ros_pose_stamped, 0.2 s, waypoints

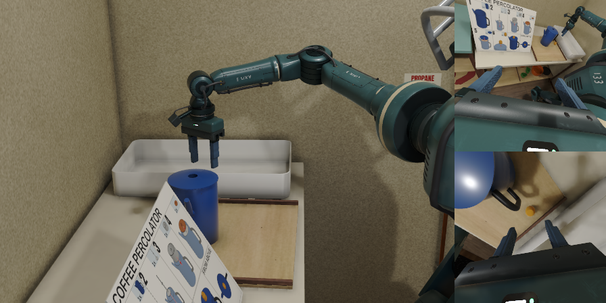R 430 -587 158, 0 -1 -100, 50 -87 0, 59. L 256 257 373, 45 -74 -50, -79 -59 17, 110. Base. Camera 905 884 771, -32 -88 -36, -93 36 -4
right_pose: {position: {x: 0.4298, y: -0.5867, z: 0.1577}, orientation: {x: 0.966, y: 0.258, z: -0.003, w: 0.002}}
right_gripper: {position: 0.0590}
left_pose: {position: {x: 0.2561, y: 0.2570, z: 0.3728}, orientation: {x: 0.792, y: -0.350, z: 0.409, w: 0.289}}
left_gripper: {position: 0.1100}
base: {forward: 0.0000, left: 0.0000, turn_left: 0.000}

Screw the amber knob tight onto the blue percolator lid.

right_pose: {position: {x: 0.4293, y: -0.5876, z: 0.1147}, orientation: {x: 0.965, y: 0.263, z: -0.001, w: 0.004}}
left_pose: {position: {x: 0.2562, y: 0.2571, z: 0.3727}, orientation: {x: 0.792, y: -0.350, z: 0.408, w: 0.289}}
base: {forward: 0.0001, left: 0.0001, turn_left: 0.000}
